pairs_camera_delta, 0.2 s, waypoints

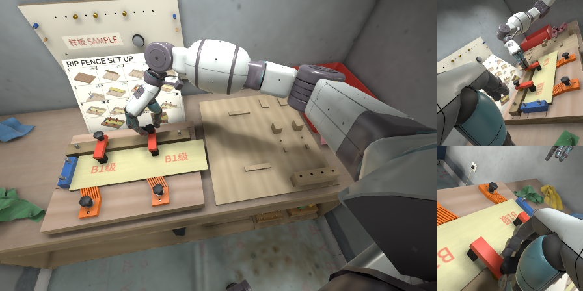R -252 -69 700, 0 59 81, -84 44 -32, 29, tips 21 33 153, 34 83 155, 9 82 155. L -710 94 443, 26 37 89, -71 70 -9, 119, tips 21 14 152, 30 -130 154, 6 -130 154. Base. Head -27 54. Camera 654, 0 -59 -81

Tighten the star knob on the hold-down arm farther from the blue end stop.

R: position x=-1 y=+0 z=+0 rotation rx=-0.5 ry=-14.4 rz=-20.4 grip=-6 thumb thumb_x=+0 thumb_y=+4 thumb_z=+0 index index_x=+0 index_y=-1 index_z=+0 middle middle_x=+0 middle_y=-1 middle_z=+0 | L: position x=+0 y=+0 z=+0 rotation rx=+0.0 ry=+0.0 rz=+0.0 index index_x=+0 index_y=+0 index_z=+0 middle middle_x=+0 middle_y=+0 middle_z=+0 | base forward=+0 left=+0 turn_left=+0.0 | head pan=+0.1 tilt=+0.0
